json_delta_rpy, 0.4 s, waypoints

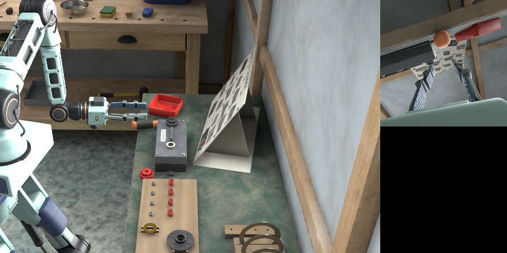R 323 400 87, 94 33 -6, -33 94 4, 56. Base. Camera 799 -1054 1051, -16 81 -56, 98 22 3

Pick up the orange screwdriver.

{"arm": {"position": {"x": -12.9, "y": 15.7, "z": -40.2}, "rotation": {"roll": -2.6, "pitch": -0.7, "yaw": 5.8}}, "base": {"forward": -0.1, "left": -0.2, "turn_left": 0.0}}
